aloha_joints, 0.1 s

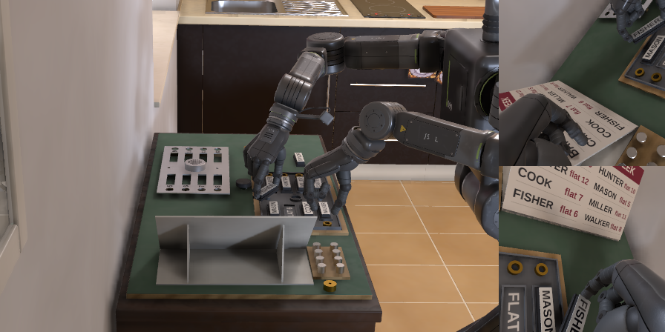R joints 87 21 -92 94 66 -55 24, 500 45 75, 4 -7 -100, 59 81 -3, 41, tips 15 8 124, 15 84 125, 6 44 65, -10 40 58, -21 40 52. L joints 95 84 -90 127 78 -57 22, 402 301 145, 0 0 -100, -91 41 0, 14, tips 15 -26 124, 15 -68 125, 7 -43 74, -10 -40 66, -21 -39 59. Torso joints 282. Base. Camera 607 1761 804, -4 -93 -37, -100 3 3
[1.659, 1.471, -1.572, 2.221, 1.361, -0.992, 0.391, 0.15, 0.015, -0.026, 0.124, 0.015, -0.068, 0.125, 0.007, -0.043, 0.074, -0.010, -0.040, 0.066, -0.021, -0.039, 0.059, 1.512, 0.363, -1.606, 1.638, 1.156, -0.952, 0.418, 0.43, 0.015, 0.008, 0.124, 0.015, 0.084, 0.125, 0.006, 0.044, 0.065, -0.010, 0.040, 0.058, -0.021, 0.040, 0.052, 0.282, 0.000, 0.000, 0.000]

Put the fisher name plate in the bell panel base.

[1.659, 1.471, -1.573, 2.221, 1.361, -0.992, 0.391, 0.15, 0.015, -0.027, 0.124, 0.015, -0.068, 0.125, 0.006, -0.043, 0.074, -0.010, -0.040, 0.066, -0.021, -0.039, 0.059, 1.488, 0.371, -1.599, 1.663, 1.394, -0.900, -0.077, 0.27, 0.016, 0.019, 0.124, 0.016, 0.073, 0.125, 0.006, 0.044, 0.064, -0.011, 0.041, 0.057, -0.021, 0.041, 0.052, 0.282, 0.000, 0.000, 0.000]
